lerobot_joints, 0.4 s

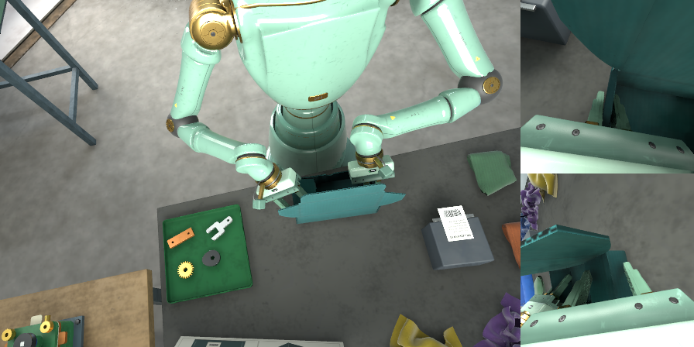R joints 21 36 -31 123 63 -83 81, 456 -131 58, 45 45 -77, -7 -84 -53, 57. L joints 62 28 -90 114 50 -106 116, 470 80 21, 60 2 -80, -8 -99 -9, 13. Torso joints 295. Base. Camera 737 -169 941, -42 -5 -91, 18 97 -14
{"right_j1.pos": 20.9, "right_j2.pos": 35.6, "right_j3.pos": -31.2, "right_j4.pos": 123.4, "right_j5.pos": 63.0, "right_j6.pos": -83.3, "right_j7.pos": 81.1, "right_grip.pos": 52, "left_j1.pos": 62.1, "left_j2.pos": 27.6, "left_j3.pos": -90.4, "left_j4.pos": 113.6, "left_j5.pos": 49.8, "left_j6.pos": -105.8, "left_j7.pos": 115.9, "left_grip.pos": 12, "t1.pos": 295.0, "forward.pos": 0.0, "left.pos": 0.0, "turn_left.pos": 0.0}

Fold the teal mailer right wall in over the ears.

{"right_j1.pos": 26.2, "right_j2.pos": 30.4, "right_j3.pos": -40.7, "right_j4.pos": 122.4, "right_j5.pos": 53.9, "right_j6.pos": -102.0, "right_j7.pos": 90.4, "right_grip.pos": 37, "left_j1.pos": 61.5, "left_j2.pos": 27.0, "left_j3.pos": -91.3, "left_j4.pos": 112.7, "left_j5.pos": 47.8, "left_j6.pos": -106.6, "left_j7.pos": 116.7, "left_grip.pos": 9, "t1.pos": 294.6, "forward.pos": -0.1, "left.pos": 0.0, "turn_left.pos": 0.0}
